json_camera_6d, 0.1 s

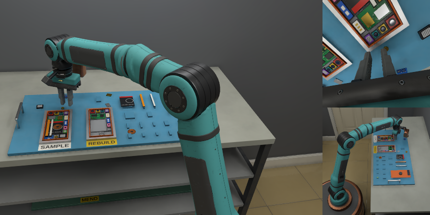R -368 -22 1168, -7 83 55, -98 -17 12, 20. Camera 710, 8 -83 -55
{"arm": {"position": [-0.368, -0.022, 1.168], "rotation": [-0.196, 0.530, -0.825, -0.978, -0.170, 0.123], "gripper": 0.020}}

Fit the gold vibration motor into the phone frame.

{"arm": {"position": [-0.391, -0.020, 1.180], "rotation": [-0.049, 0.550, -0.834, -0.995, -0.095, -0.004], "gripper": 0.020}}
